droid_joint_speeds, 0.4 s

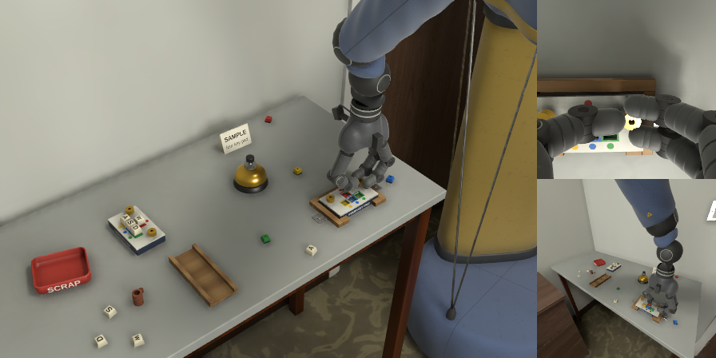R joints 103 25 136 137 41 -24 6, 253 -546 23, -1 0 -100, -48 88 1, 0, tips 0 -13 158, 15 7 159, -15 13 160. Torso joints 785. Camera 1293 -825 919, -77 7 -64, 9 100 0

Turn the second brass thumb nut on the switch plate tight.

[0.06, 0.07, 0.03, 0.01, -0.08, 0.00, 1.80, 1.00, 0.000, 0.000, 0.000, 0.000, 0.000, 0.000, 0.000, 0.000, 0.000, -0.001]
